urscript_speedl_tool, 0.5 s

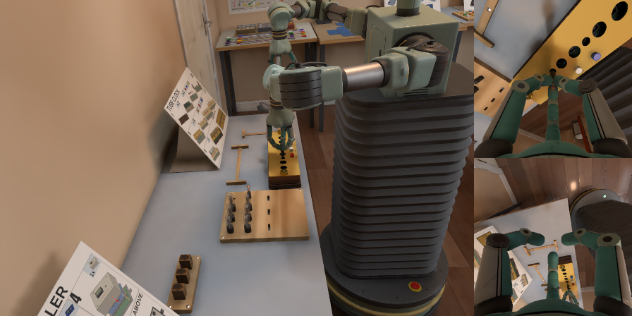R 130 532 1460, 0 100 0, 67 0 -74, 30, tips 0 -23 132, 20 11 133, -20 11 133. L 82 629 1028, 1 100 1, 32 -1 95, 5, tips 0 10 146, 8 -5 146, -10 -6 145. Base. Camera 732, -6 54 84, 99 11 0

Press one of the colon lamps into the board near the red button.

speedl(in_tool([0.000, 0.000, 0.000, 0.00, 0.00, 0.00]), a=5) # right
rq_move(201) # right
set_thumb([0.000, 0.000, 0.000]) # right
set_index([0.000, 0.000, 0.000]) # right
set_middle([0.000, 0.000, 0.000]) # right
speedl(in_tool([-0.001, 0.000, 0.026, 0.00, 0.00, 0.00]), a=5) # left
rq_move(251) # left
set_thumb([0.000, 0.000, 0.000]) # left
set_index([0.000, 0.000, 0.000]) # left
set_middle([0.000, 0.000, 0.000]) # left
set_base([0.000, 0.000, 0.000])
